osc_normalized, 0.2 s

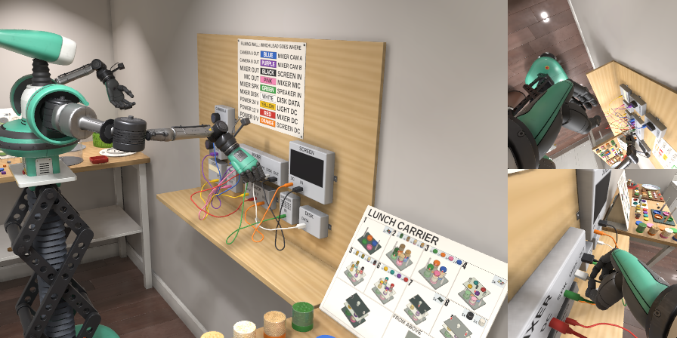R 594 -508 214, 52 6 -85, 0 -100 -7, 0, tips 18 37 106, 19 53 108, 7 43 70, -10 40 63, -21 40 56. L 406 253 408, 35 -91 -21, -10 -25 96, 20, tips 15 -29 124, 21 -64 125, 4 -65 125, -12 -65 122, -28 -67 109. Base. Camera -301 -1935 737, 50 82 -28, 85 -52 1

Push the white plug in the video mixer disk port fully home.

[0.008, -0.001, -0.003, 0.000, 0.000, 0.000, 1.00, 0.000, 0.000, 0.000, 0.000, 0.000, 0.000, 0.000, 0.001, -0.011, 0.000, -0.001, -0.006, -0.002, 0.002, -0.012, 0.000, 0.000, 0.000, 0.000, 0.000, 0.000, 0.58, 0.000, 0.000, 0.000, 0.000, 0.000, 0.000, 0.000, 0.000, 0.000, 0.000, 0.000, 0.000, 0.000, 0.000, 0.000, 0.000, 0.000, 0.000]
